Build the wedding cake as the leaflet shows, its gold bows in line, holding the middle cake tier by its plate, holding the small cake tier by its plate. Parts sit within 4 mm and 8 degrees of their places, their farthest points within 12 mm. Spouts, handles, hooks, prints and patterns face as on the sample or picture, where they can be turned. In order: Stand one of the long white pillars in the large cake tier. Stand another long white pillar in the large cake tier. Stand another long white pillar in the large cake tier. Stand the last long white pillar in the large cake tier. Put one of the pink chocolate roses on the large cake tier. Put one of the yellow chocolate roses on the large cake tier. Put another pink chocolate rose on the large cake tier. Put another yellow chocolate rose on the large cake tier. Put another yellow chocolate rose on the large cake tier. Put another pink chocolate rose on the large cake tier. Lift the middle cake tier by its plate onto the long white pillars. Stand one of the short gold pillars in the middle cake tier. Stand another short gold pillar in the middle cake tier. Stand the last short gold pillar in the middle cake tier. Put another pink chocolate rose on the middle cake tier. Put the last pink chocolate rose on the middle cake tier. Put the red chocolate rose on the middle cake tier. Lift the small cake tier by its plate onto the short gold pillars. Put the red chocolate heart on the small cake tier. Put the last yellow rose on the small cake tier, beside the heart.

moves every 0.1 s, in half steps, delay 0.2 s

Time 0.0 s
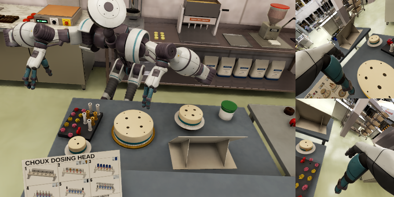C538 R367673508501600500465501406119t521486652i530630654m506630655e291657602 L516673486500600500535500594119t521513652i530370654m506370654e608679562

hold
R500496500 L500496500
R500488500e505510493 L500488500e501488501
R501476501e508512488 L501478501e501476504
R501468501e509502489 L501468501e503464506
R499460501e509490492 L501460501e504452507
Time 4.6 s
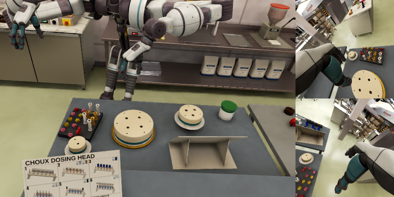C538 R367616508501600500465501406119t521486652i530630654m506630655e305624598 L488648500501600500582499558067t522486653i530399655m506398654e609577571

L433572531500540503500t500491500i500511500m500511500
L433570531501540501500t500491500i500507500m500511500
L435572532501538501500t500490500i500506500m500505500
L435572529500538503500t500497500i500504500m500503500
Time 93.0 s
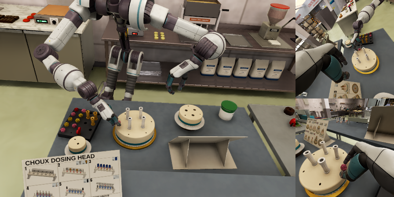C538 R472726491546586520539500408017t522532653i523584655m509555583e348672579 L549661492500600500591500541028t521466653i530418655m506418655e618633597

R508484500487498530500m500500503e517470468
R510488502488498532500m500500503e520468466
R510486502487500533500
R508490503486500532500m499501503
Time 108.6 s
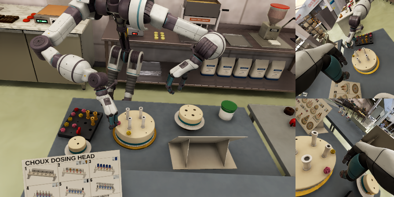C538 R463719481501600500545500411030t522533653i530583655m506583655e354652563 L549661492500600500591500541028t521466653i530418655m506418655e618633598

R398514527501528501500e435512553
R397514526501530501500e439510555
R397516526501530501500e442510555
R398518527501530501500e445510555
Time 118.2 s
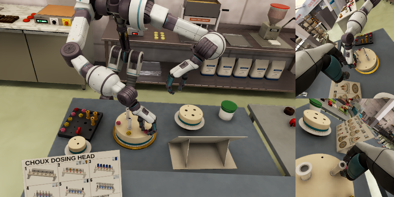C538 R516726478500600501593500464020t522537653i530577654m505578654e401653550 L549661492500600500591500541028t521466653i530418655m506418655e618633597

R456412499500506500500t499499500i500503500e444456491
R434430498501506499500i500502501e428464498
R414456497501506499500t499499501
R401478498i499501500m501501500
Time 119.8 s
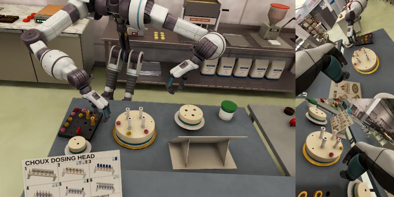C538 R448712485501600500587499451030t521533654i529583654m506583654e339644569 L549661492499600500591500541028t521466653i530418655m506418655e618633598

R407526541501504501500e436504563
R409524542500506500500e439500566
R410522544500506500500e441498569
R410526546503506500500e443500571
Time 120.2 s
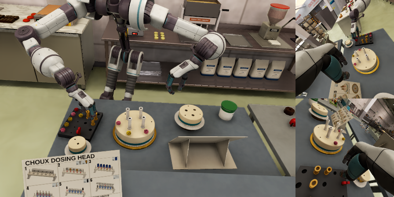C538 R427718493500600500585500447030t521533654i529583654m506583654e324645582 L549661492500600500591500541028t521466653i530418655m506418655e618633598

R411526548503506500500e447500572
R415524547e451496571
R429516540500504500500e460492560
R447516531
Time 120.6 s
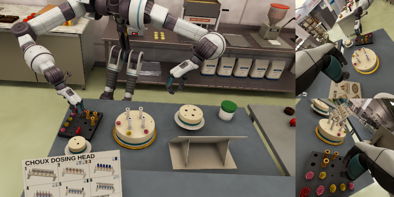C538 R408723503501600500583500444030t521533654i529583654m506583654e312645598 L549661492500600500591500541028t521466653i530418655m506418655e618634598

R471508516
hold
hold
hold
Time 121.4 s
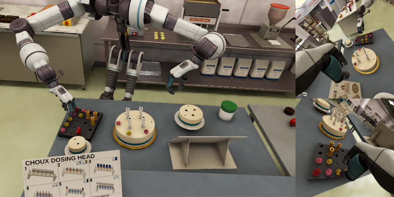C538 R396727509501600500582500442030t521533654i529583654m506583654e305645608 L549661492500600500591500541028t521466653i530418655m506418655e618633597

R500552500
R499538501e507510499
R500518500
hold
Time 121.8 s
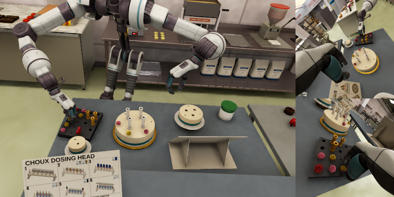C538 R396740510501600501582500442030t521533654i529583654m506583654e308651608 L549661492500600500591500541028t521466653i530418655m506418655e618633597

hold
hold
Rt500503500m500499501
Rt500506500i500496501m500496501
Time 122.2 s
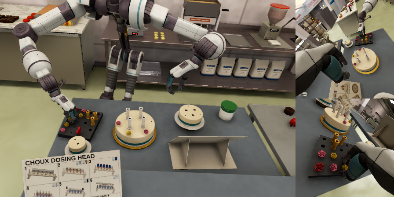C538 R396742510500600500582500442030t521533654i529583654m506583654e309651607 L549661492500600500591500541028t521466653i530418655m506418655e618633598

Rm500495500
Rt500506500i500495500m500494500
Rt500501500i500494500m500494500
Ri500493500m500495500
Rt500504499i500498499m500499499
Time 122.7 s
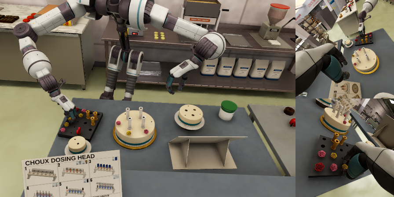C538 R396742510500600500582500442020t521538654i529579655m506578655e309651607 L549661492500600500591500541028t521466653i530418655m506418655e618633598

Rt501510498i500498499m500500499
Rt501514496i500496498m500499499
Rt501513497i500494498m500497499
R500496500i500493498
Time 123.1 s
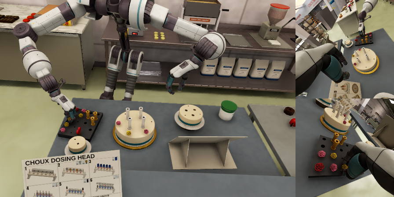C538 R396742510500600500582500442018t521538654i529577655m506577655e309651607 L549661492500600500591500541028t521466653i530418655m506418655e618633598

R500476500m500496498
R503450497500502500500
R516426494500504500500
R533416489500504500500
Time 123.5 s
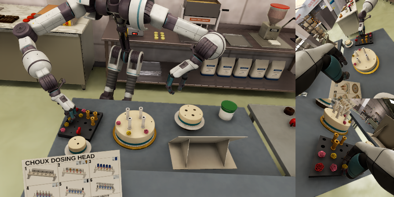C538 R396740510501600500582500442016t522540654i530577655m506577655e308651607 L549661492500600501591500541028t521466653i530418655m506418655e618633598

R555422483500504500500e509472462
R574434474500506500500
R586450470
R592462468500504500500
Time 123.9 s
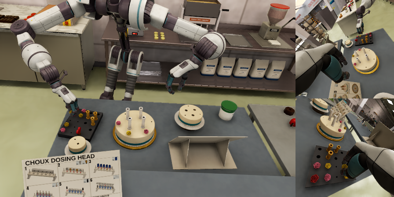C538 R403724507501600500580499440016t522540654i530577655m506577654e308645604 L549661492500600500591500541028t521466653i530418655m506418655e618633597

R595472468500506500500e552502432
R595476468500506500500e556502431
R598478471500504500500e560506435
R600484474500504500500e563510438
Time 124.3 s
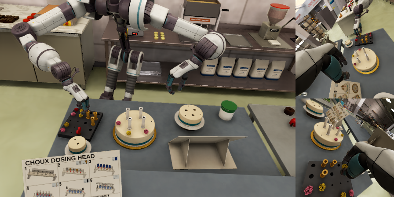C538 R422715501500600501577500437016t522540654i530577655m506577654e317645590 L549661492500600501591500541028t521466653i530418655m506418655e618633597

R600480477499506499500e565508441
R599482481499506499500e567510445
R600480485497506500500e569508448
R602482491499504501500e573506450
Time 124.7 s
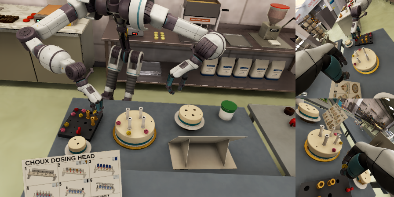C538 R444711495500600501575501434016t522540654i530577655m506577654e331646576 L549661492500600501591500541028t521466653i530418655m506418655e618633597

R604482495500504500500e573506453
R602482500500506500500e574506457
R603482507t500510497e574508460
R603480509497504500500e577504463
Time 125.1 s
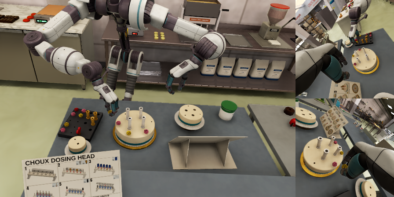C538 R465707492500600501573501431016t522540654i530577655m506577654e346647565 L549661492500600500591500541028t521466653i530418655m506418655e618633597

R601484514499506499500e577506466
R602482518499506499500e578504470
R601488522500504500500
R601492522499504501500
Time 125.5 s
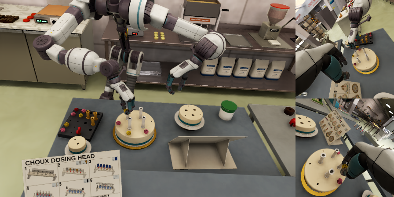C538 R488703494501600501570500428016t522540653i530577655m506577654e363648557 L549661492500600500591500541028t521466653i530418655m506418655e618633597

R599506521497506500500
R598522522499506499500e587518489
R584546518500504500500
R567564515500504500500
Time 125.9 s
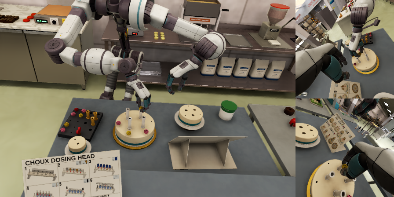C538 R509702499500600501567500426016t522540653i530577655m506577654e381651552 L549661492500600501591500541028t521466653i530418655m506418655e618633597

R541570509499504499500
R515560505499504499500
R501534501
hold
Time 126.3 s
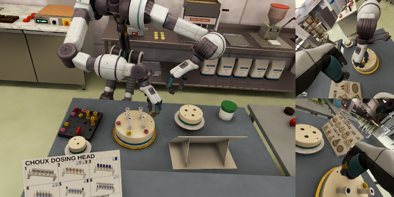C538 R524714502500600501564501424016t522540653i530577655m506577654e396657553 L549661492500600501591500541028t521466653i530418655m506418655e618633597

hold
R500502500
hold
hold
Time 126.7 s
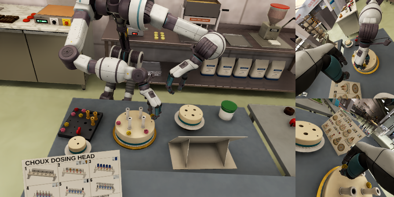C538 R524718502501600501564500423016t522540653i530577655m506577654e396660554 L549661492500600500591500541028t521466653i530418655m506418655e618633597

R499516501e500500500
R499530501e501508504
R500530500e504522510
R501522501e505530514
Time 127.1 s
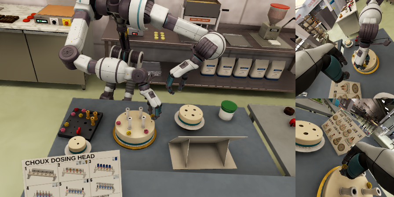C538 R524719502500600501564500423016t522540653i530577655m506577654e396660554 L549661492500600500591500541028t521466653i530418655m506418655e618633598

R500516500e505530517
R500512500e503526516
Re502516509
hold
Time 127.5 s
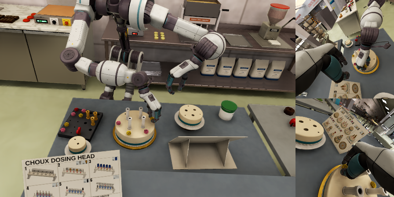C538 R525724503501600501564500423016t522540653i530577655m506577654e397665557 L549661492500600500591500541028t521466653i530418655m506418655e618633597

hold
hold
R499512499t500513496i500491497
R499518499t500517495i500488496m501495499
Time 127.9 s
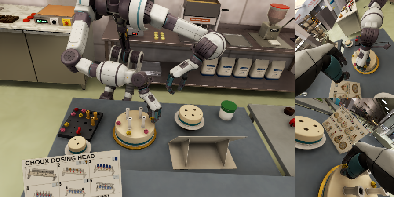C538 R525725503501600501564500423016t522540653i530577655m506577654e398667558 L549661492500600500591500541028t521466653i530418655m506418655e618633597

R499522499
R499522499i499489496
R500524500t501517495m500494498
R500524500
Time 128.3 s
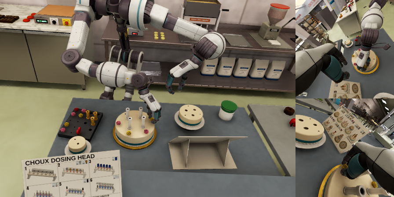C538 R524727503501600501564500423015t521540653i530576654m506577654e398668559 L549661492500600500591500541028t521466653i530418655m506418655e618633597

hold
Rt503518495i500490497
hold
hold
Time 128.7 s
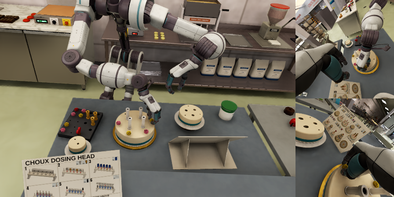C538 R525728503501600501564500423015t520540653i530576654m506577654e398669559 L549660492500600500591500541028t521466653i530418655m506418655e618633597

R499512499t501509498i500495499m500497499
R499506499t499500500i499500500m500499500
Rt500499500m500501500
R500504500i500501500
Rt500500499m500501500
R500496500t500499500i500501500m500501500
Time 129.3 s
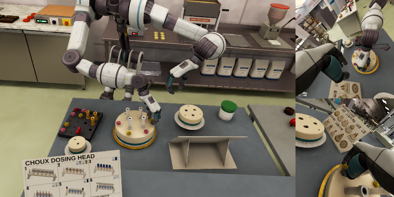C538 R525728503501600501564500423018t520539653i529577654m505577655e398669559 L549661492500600500591500541028t521466653i530418655m506418655e618633597

R500474500t500495500i500505500m500505500
R497446500t501494500i500507499m500506499e492472485
R489420499500496500500i500505500m500504500e481458479
R475406499500494500500t501498500i500501500m500501500e469452477
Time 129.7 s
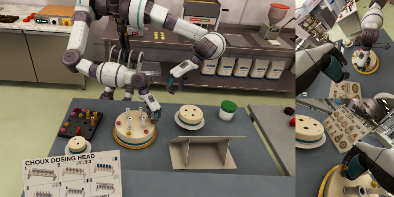C538 R525725503501600501564500423025t520536653i530581654m505581654e398668559 L549661492500600500591500541028t521466653i530418655m506418655e618633597

R455408498500494500500e451456482
R432420497500496500500e434460490
R412442496501494501500
R400464496501494501500t500501500
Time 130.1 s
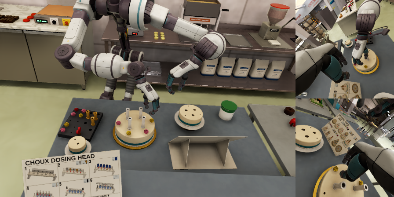C538 R518705502501600500567500425031t521532653i530583654m505583654e391659555 L549661492500600500591500541028t521466653i530418655m506418655e618633598

R394484496503494500500
R391498496503494500500e401490528
R390510494e402490532
R390516494500496500500
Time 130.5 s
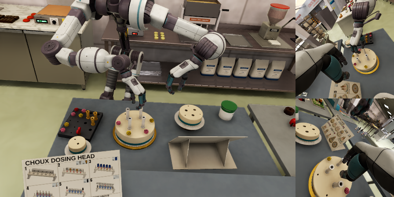C538 R496699501501600500570500428030t521533653i530583654m505583654e372655557 L549661492500600500591500541028t521466653i530418655m506418655e618633598

R391522496501494501500
R394526496503494500500
R395530495503494500500e422496548
R397532496500494500500e425492549
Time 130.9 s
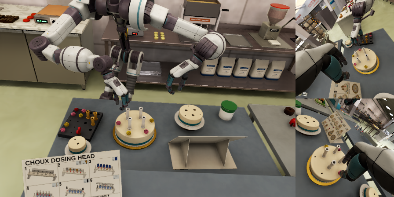C538 R473702500500600500572500431030t521533653i530583654m505583654e352654565 L549661492500600500591500541028t521466653i530418655m506418655e618633598

R397532496500494500500e429492550
R395534498e434494552
R395532495500496500500
R397532496500494500500
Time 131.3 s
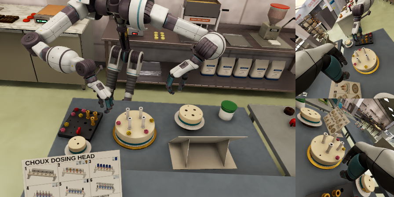C538 R451709500501600500575500434030t521533653i530583654m505583654e335653576 L549661492500600500591500541028t521466653i530418655m506418655e618633598

R397534496501494501500
R397532496501494501500
R397532496e457488547
R397532496500496500500e459488545
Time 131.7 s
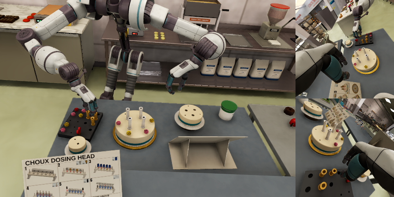C538 R428716499500600500578500437030t521533653i530583654m505583654e323652587 L549661492500600500591500541028t521466653i530418655m506418655e618633598

R395532495500494500500
R398534498501494499500
R415526496500496500500
R435520497501496501500
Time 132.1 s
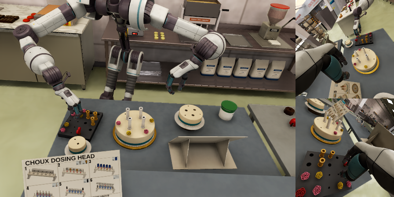C538 R406723498501600500580500440030t521533653i530583654m505583654e314650597 L549661492500600500591500541028t521466653i530418655m506418655e618633598

R466512498501498501500
hold
hold
hold
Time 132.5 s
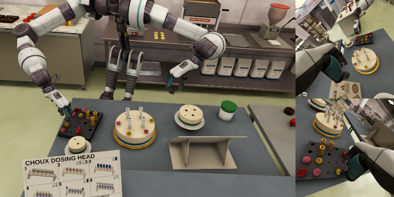C538 R394726498501600501581500442030t521533653i530583654m505583654e311650603 L549661492500600500591500541028t521466653i530418655m506418655e618633598

R500520500
R500540500e507512499
R501558501e511520498
R500560500e513524499
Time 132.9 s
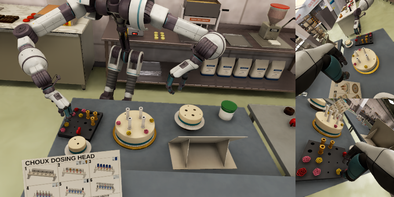C538 R394729498500600501581500442030t521533653i530583654m505583654e311651602 L549661492500600500591500541028t521466653i530418655m506418655e618633597

R500556503
R500538500
R499518499
hold
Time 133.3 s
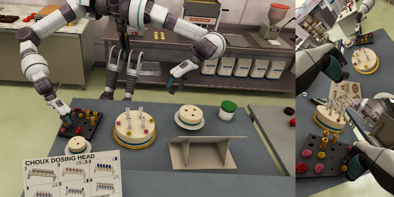C538 R394741498500600501581500442030t521533653i530583654m505583654e314656602 L549661492500600500591500541028t521466653i530418655m506418655e618633597

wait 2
Rt500501500m500499500
Rt500504500i500496500m500495500
Rt500504500
Rt500504500i500496500m500495500
